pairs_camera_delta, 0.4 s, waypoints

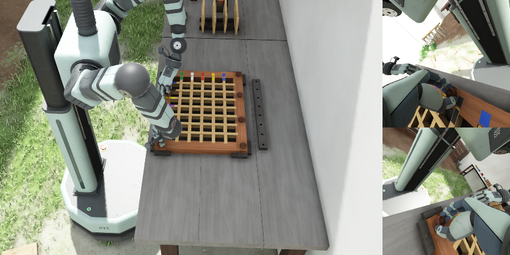R -116 52 1433, -1 65 76, -40 -70 60, 16, tips 12 24 103, 19 54 104, 5 51 104, -8 34 53. L -108 -150 1607, -1 65 76, 46 -67 58, 16, tips 13 -26 104, 21 -54 105, 4 -54 104, -9 -33 53. Base. Camera 1160, 1 -65 -76

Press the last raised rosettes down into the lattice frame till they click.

R: position x=+0 y=+0 z=+0 rotation rx=+0.0 ry=-0.1 rz=+0.1 grip=-16 thumb thumb_x=+3 thumb_y=+24 thumb_z=-9 index index_x=-1 index_y=-13 index_z=-4 middle middle_x=+0 middle_y=-11 middle_z=-5 ring ring_x=+0 ring_y=+0 ring_z=-3 | L: position x=+1 y=+0 z=-1 rotation rx=+0.1 ry=+0.1 rz=-0.1 grip=-14 thumb thumb_x=+1 thumb_y=-15 thumb_z=-4 index index_x=-2 index_y=+8 index_z=-2 middle middle_x=+1 middle_y=+7 middle_z=-2 ring ring_x=+0 ring_y=-1 ring_z=-3 | base forward=+0 left=+0 turn_left=+0.0
